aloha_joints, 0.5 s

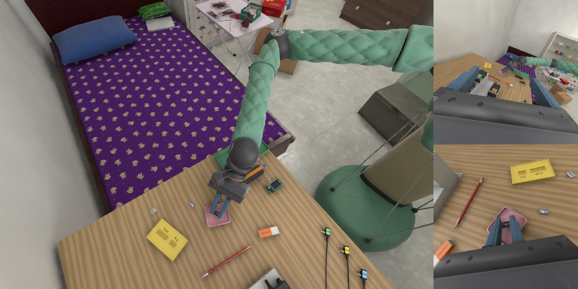R joints 57 67 -65 105 -120 44 24, 860 -420 31, 68 24 -69, 33 -95 0, 18. L joints 45 23 -17 97 -76 70 -38, 848 89 290, 11 -99 -7, -99 -11 8, 110. Torso joints 558. Camera 970 -282 706, -34 -41 -85, -77 64 -1
[0.791, 0.395, -0.297, 1.685, -1.324, 1.229, -0.667, 1.00, 0.998, 1.169, -1.131, 1.831, -2.103, 0.765, 0.418, 0.16, 0.558]

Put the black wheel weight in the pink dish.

[0.791, 0.395, -0.297, 1.684, -1.324, 1.229, -0.667, 1.00, 0.987, 1.167, -1.132, 1.828, -2.114, 0.754, 0.422, 0.12, 0.558]
